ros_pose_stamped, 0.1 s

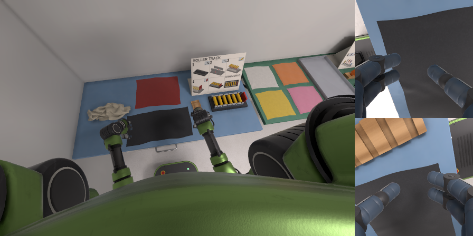R 413 -185 922, 0 -1 -100, -98 22 0, 34, tips 0 -26 146, 12 25 147, -12 25 146. L 410 268 916, 0 -1 -100, 96 -26 0, 34, tips 0 26 145, 12 -25 147, -12 -25 147. Base. Head -9 66. Camera 90 -5 1764, 40 -6 -91, -15 -99 0
right_pose: {position: {x: 0.4129, y: -0.1849, z: 0.9219}, orientation: {x: 0.626, y: -0.780, z: 0.001, w: 0.003}}
right_gripper: {position: 0.0340}
right_thumb: {thumb_x: 0.0000, thumb_y: -0.0262, thumb_z: 0.1456}
right_index: {index_x: 0.0115, index_y: 0.0250, index_z: 0.1467}
right_middle: {middle_x: -0.0115, middle_y: 0.0247, middle_z: 0.1465}
left_pose: {position: {x: 0.4096, y: 0.2681, z: 0.9157}, orientation: {x: 0.795, y: 0.606, z: -0.002, w: 0.002}}
left_gripper: {position: 0.0337}
left_thumb: {thumb_x: 0.0000, thumb_y: 0.0260, thumb_z: 0.1454}
left_index: {index_x: 0.0115, index_y: -0.0245, index_z: 0.1467}
left_middle: {middle_x: -0.0115, middle_y: -0.0250, middle_z: 0.1467}
base: {forward: 0.0000, left: 0.0000, turn_left: 0.000}
head: {pan: -0.149, tilt: 1.149}

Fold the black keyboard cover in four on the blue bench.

right_pose: {position: {x: 0.4130, y: -0.1858, z: 0.9216}, orientation: {x: 0.626, y: -0.780, z: 0.000, w: 0.003}}
right_gripper: {position: 0.0343}
right_thumb: {thumb_x: 0.0000, thumb_y: -0.0264, thumb_z: 0.1462}
right_index: {index_x: 0.0115, index_y: 0.0253, index_z: 0.1468}
right_middle: {middle_x: -0.0115, middle_y: 0.0251, middle_z: 0.1466}
left_pose: {position: {x: 0.4097, y: 0.2672, z: 0.9159}, orientation: {x: 0.795, y: 0.606, z: -0.001, w: 0.001}}
left_gripper: {position: 0.0341}
left_thumb: {thumb_x: 0.0000, thumb_y: 0.0263, thumb_z: 0.1459}
left_index: {index_x: 0.0115, index_y: -0.0248, index_z: 0.1471}
left_middle: {middle_x: -0.0115, middle_y: -0.0255, middle_z: 0.1471}
base: {forward: -0.0030, left: 0.0206, turn_left: -0.007}
